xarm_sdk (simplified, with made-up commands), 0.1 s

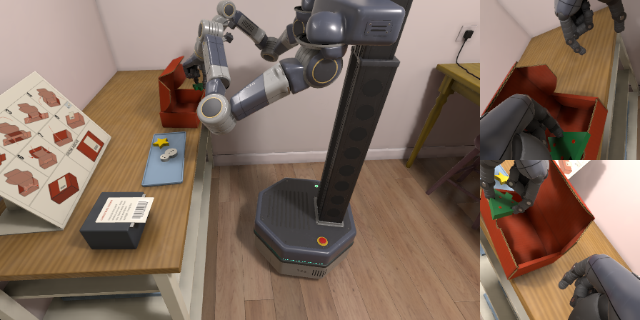R 504 -221 904, -1 -1 -100, 78 62 -1, 39, tips 15 10 125, 15 84 126, 6 44 74, -10 41 66, -22 39 60. L 489 -29 897, -1 0 -100, -79 61 1, 18, tips 15 -23 124, 15 -68 126, 7 -44 66, -10 -42 58, -21 -41 53. Base. Camera 177 931 1310, 13 -77 -63, -99 -15 -2
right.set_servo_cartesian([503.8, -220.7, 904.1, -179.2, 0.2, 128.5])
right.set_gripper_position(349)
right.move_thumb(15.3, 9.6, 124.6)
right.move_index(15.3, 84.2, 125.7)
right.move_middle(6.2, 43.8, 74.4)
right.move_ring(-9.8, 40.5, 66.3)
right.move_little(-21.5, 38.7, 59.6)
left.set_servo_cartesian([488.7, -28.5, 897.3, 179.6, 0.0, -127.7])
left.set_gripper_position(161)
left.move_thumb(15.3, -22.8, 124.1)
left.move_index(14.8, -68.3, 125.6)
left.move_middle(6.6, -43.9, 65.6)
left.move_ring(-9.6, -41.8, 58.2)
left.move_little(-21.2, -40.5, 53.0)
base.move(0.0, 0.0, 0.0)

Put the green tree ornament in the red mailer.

right.set_servo_cartesian([503.8, -220.7, 904.2, -179.2, 0.2, 128.5])
right.set_gripper_position(351)
right.move_thumb(15.3, 9.3, 124.5)
right.move_index(15.4, 84.5, 125.7)
right.move_middle(6.2, 43.8, 73.8)
right.move_ring(-9.8, 40.8, 66.3)
right.move_little(-21.3, 38.6, 59.5)
left.set_servo_cartesian([508.4, -67.2, 885.6, 180.0, 0.1, -125.7])
left.set_gripper_position(29)
left.move_thumb(16.2, -33.8, 122.1)
left.move_index(16.8, -57.3, 122.6)
left.move_middle(6.6, -45.0, 64.5)
left.move_ring(-10.6, -42.8, 56.2)
left.move_little(-21.3, -41.6, 51.8)
base.move(0.0, 0.1, 0.0)
